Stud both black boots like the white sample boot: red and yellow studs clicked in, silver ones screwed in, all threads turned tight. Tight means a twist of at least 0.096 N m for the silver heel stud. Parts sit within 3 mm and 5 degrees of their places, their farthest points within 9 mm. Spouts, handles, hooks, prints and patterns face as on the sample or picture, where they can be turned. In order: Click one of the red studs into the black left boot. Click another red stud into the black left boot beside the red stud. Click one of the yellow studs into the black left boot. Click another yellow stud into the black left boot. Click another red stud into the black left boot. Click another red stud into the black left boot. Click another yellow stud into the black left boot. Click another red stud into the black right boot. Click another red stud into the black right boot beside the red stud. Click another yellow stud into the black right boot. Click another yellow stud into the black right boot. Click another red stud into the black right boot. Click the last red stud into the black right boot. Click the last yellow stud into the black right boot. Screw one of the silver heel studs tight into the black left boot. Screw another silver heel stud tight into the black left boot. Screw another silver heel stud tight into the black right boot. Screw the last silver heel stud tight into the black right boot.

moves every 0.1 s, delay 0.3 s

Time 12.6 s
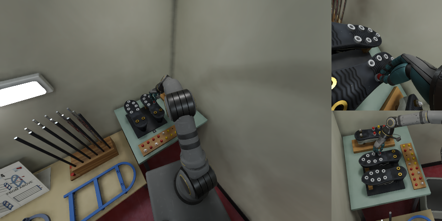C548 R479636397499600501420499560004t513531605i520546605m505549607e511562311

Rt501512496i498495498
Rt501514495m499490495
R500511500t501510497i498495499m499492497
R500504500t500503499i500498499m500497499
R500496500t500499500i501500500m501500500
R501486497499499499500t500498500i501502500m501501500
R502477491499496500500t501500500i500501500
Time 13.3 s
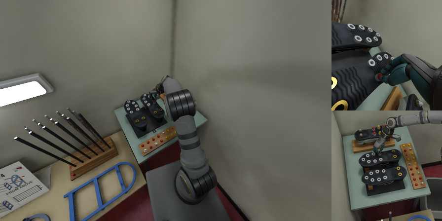C548 R479636397499600501420499560004t512532604i520546605m505549607e511562311

R505479474500492500500t500498500i500502500m500503499
R507489458500489500500t500493500i499508500m499507499
R509501444500488500500t500490500i499511500m499508499
R510508439499488500500i499509500
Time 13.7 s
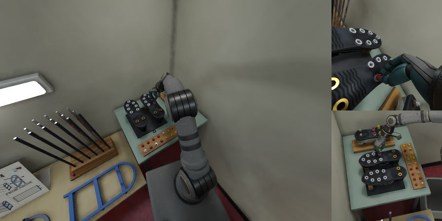C548 R480631393500600500417500556006t513530604i521547605m506551607e513559307

R511513438499489500500
R510516438499491500500
R509519438499493500500
R510523440499495500500
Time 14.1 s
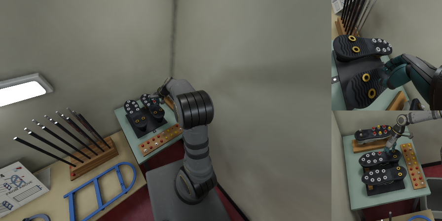C548 R483632373500600500410500544024t512521604i520558605m505558606e519551295

R509531446
R508540453500498500500
R506549466
R504553478499499499500
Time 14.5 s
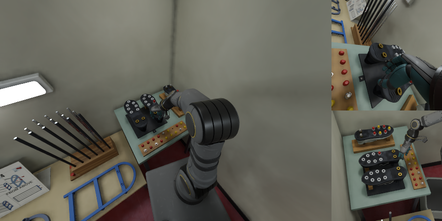C548 R486640352499600500408499538025t513520604i520558605m505558606e525547283

R503550490
R501541496e481511531
R501525500
hold
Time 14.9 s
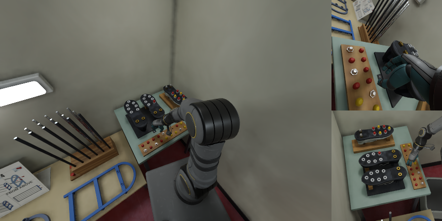C548 R488657343500600500407500537025t513520604i520558605m505559606e522549288

hold
hold
hold
hold
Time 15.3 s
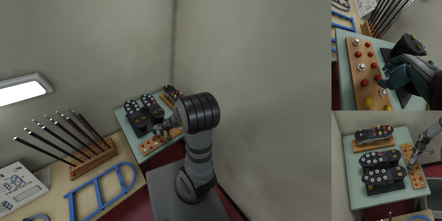C548 R488664342500600500407500537025t513520604i520558605m505559606e519551294

hold
R499500501
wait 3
R501506500
R501513500
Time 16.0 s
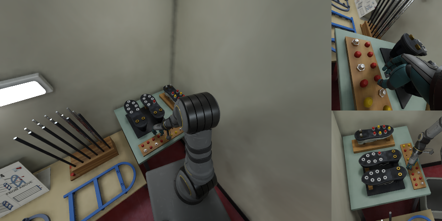C548 R488664343500600500407500537025t513520604i520558605m505559606e519551294

R501518500
R501517501t500503500i500498500m500496499
R501512500t500505500i500495500m500494499
hold
R500501500t500504500i500495500m500495500
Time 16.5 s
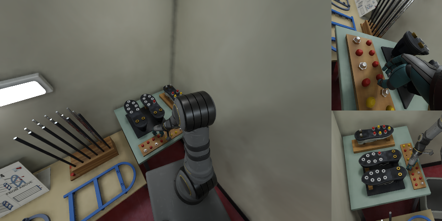C548 R488668342500600500407501537025t513520604i520558605m505558606e517553298

Rt500504500i500495500m500496500
Ri500495500m500496500
Rt500499500i500495500m500501500
Rt500503499i500499499m500499499
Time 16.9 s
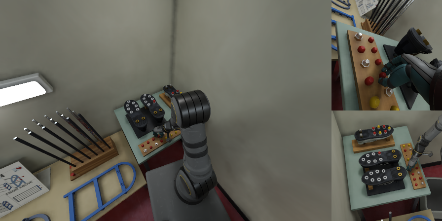C548 R488670342500600500407500537014t513525604i520553605m505552605e516554299

Rt501509497i499497498m500497498
Rt501510497m500496498
Rm500496499
Rt501507498i499496499
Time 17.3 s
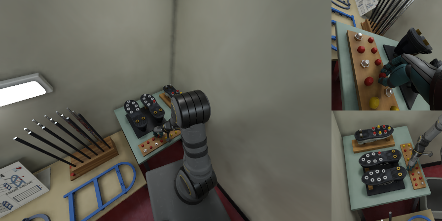C548 R488670342500600500407500537013t513525604i520550605m505551605e516554299

R500498500
R501490500
R501479500
R500463501500502500500t500508498
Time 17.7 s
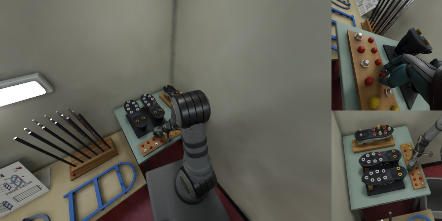C548 R488670342500600500407500537011t513527604i520551605m505551605e516554299

R499450503500503500500
R497442510500504500500m500496498
R494440519500504500500i499495498
R489446532500505500500t500510497m500495498
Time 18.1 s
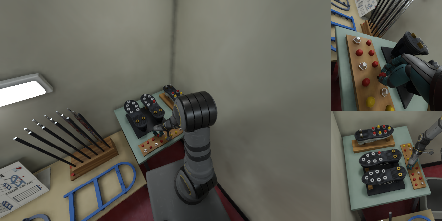C548 R488662342500600500407500538011t513527604i520551605m505551605e521549290

R484455543500505500500
R480466552500505500500
R478474557500505500500t501511497
R477479559500505501500
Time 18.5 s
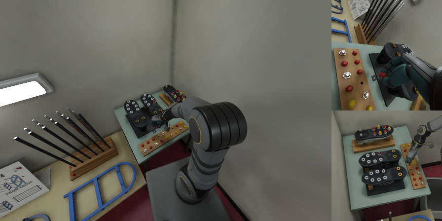C548 R485642350500600500410500543011t513527604i520550605m506550605e525547282

R477482560500505501500
R477486560500505501500
R478492558500505500500
R483504545501504500500
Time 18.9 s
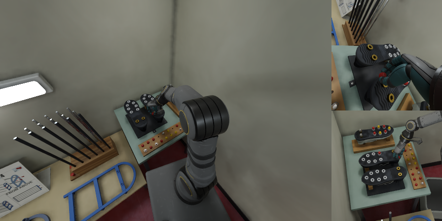C548 R479633366501600500412501547010t513527604i520550605m506551605e520550290

R489515530
R495515515
R499509506
hold
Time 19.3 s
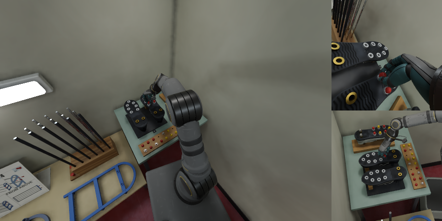C548 R470631387501600499415501552010t513528604i520551605m506551605e511559305

hold
hold
R500500500
hold
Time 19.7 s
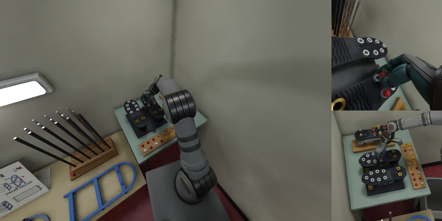C548 R469634390500600500415500553010t513528604i520551605m506551605e510560307

R500502500
R501507501
R501510501
R501511501
R500508501
hold
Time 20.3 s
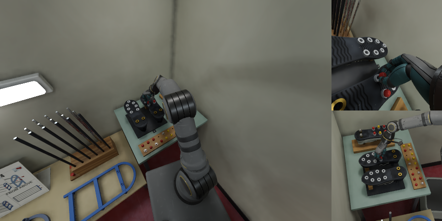C548 R469635390500600500415500553010t513528604i520551605m506551605e510560308

hold
hold
Rt500508498i500496499m499496498
Rt500503499i500499499m500499499
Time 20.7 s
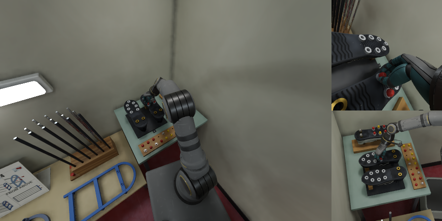C548 R469638390500600500415500553010t513527604i520551605m506551605e510561308

Rt500499500i500501500m500501500
Rt500499500i500502500m500502500
R501497500t500498500i500502500m500502500
R501494500t500498500i500503500m500503500
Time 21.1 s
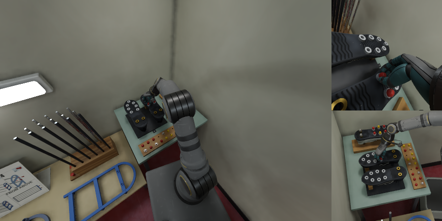C548 R469638390500600500415500553012t513526604i520551605m506551605e510561308

R500491500t500497500i500503500
R500490500t500503500i500499500m500498500
Rt500505500i500497500m500496500
hold
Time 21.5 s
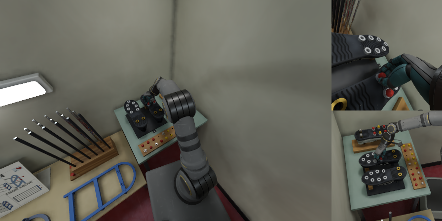C548 R469636390500600500415500553018t513524604i520554605m505554605e510561308

R501500500t500505500i500496500m500496500
R501501500t500504500i500496500m500496500
R501502500t500504500m500496500
R500502500t500504500i500496500m500495500
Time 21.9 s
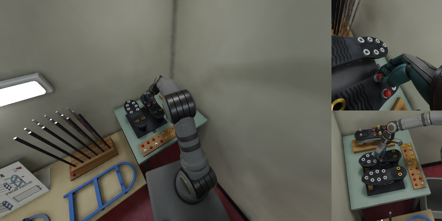C548 R469635390500600500415500553009t513529604i520551605m505550605e510560307

R500505500i500496500m500501500
R500508500t500499500m500501500
R501511500i500496500
R500512500t500506498i499499500m500496499
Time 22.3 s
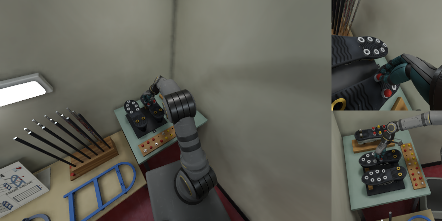C548 R469635390500600500415500553003t513532605i520547605m506547606e510560307

R501512500t501511497i499499499m500494498
R501512501
R501512501i499498499
Rt501511497i499497499
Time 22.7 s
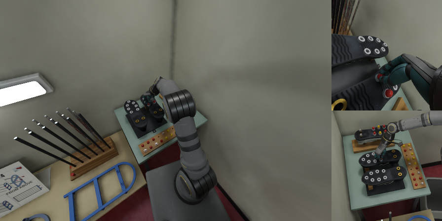C548 R469636390500600501415499553005t512530605i520545605m506549606e510561308

Rt501512496m499493497
Rt502513496i499496499
hold
R500512501
R500514501
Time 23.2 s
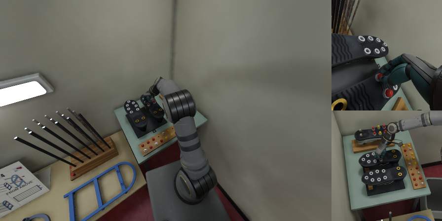C548 R469637390500600501415499553005t512530605i520546605m506550606e510561309

R500515501
hold
hold
R501504501t501511497i499497499m500494498e496501499
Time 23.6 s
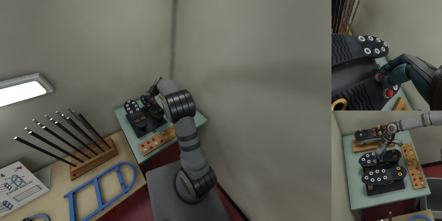C548 R469637390499600501415499553005t512530605i520545605m505550606e510561309

R501494500t500504499i500499499m500498499
R503484498499497500500t500499500i500501500m500501500
R506476494500494500500i499500500m500500499
R516478485500487500500t500497500i500503500m500502500
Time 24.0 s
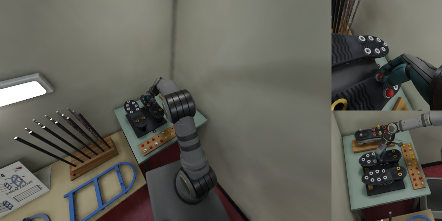C548 R469637390500600501415500553005t512530605i520546605m505550606e509561308

R525487475500482500500t500493500i500508500m500506500
R535497465499479500500t501491500i500512501m500509500
R541503459499479500500i500510501m500507500
R545508454499481500500
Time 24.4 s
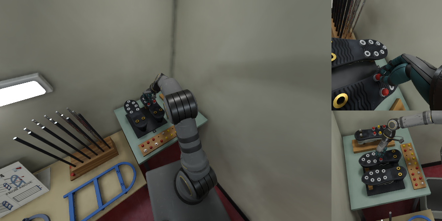C548 R471630388500600500412500547006t512529605i520546605m505550606e512558305

R546511453500483500500
R545515453500487500500
R544521455499490499500
R538533461499493499500
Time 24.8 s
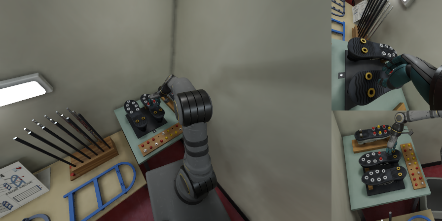C548 R486631372500600500402500522024t513521605i520558606m505558606e521552297

R531546469499495499500
R520556480499497500500
R511560489499498500500
R504554496
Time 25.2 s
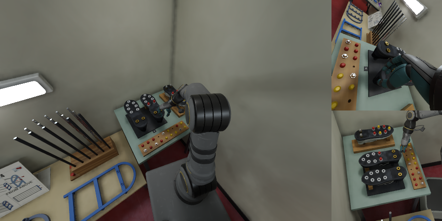C548 R501639358500600501401500510025t513521605i520558606m505559606e525550293

R501543499e493515529
R500526500
hold
hold
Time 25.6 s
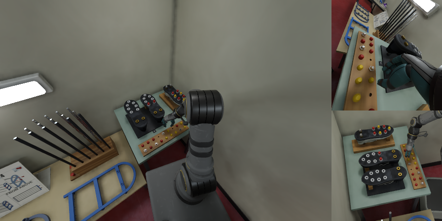C548 R505659353500600500400500508025t513521605i520558606m505559606e524555304

hold
R500506500
R500513501
R500518501
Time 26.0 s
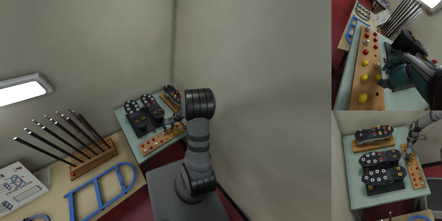C548 R505664354500600500400500508025t513521605i520558606m505559606e523556306

R500517501t500504500i500496500m500496500
R500511500t500506500i500494500m500494500
Rt500506500i500494500m500494500
R501501500t500505500i500493500m500494500
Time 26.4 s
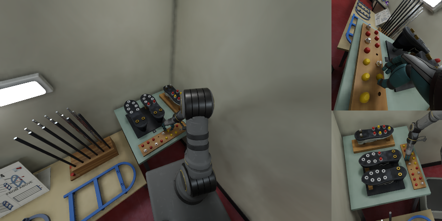C548 R505667354500600500400500508025t513521605i520558606m505559606e523558308

Rt500505500i500493500m500494500
Rt500500499i500498499m500494499
Rt500505499i499497499m500498499
Rt501510497i499495498m500497498
